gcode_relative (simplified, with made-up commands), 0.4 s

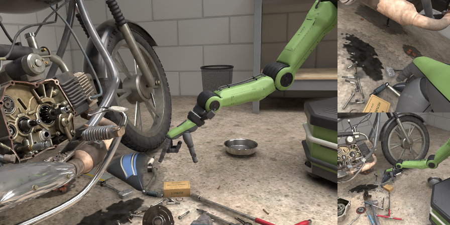R 665 -291 120, 12 11 -99, 88 -47 5, 72, tips 15 -12 123, 16 105 124, 6 44 75, -10 40 66. Camera 1140 579 519, -45 -86 -23, -88 47 -4

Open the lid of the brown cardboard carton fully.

G91 G1 X0.1 Y0.0 Z-35.6 A0.0 B0.0 C0.0 S71.9
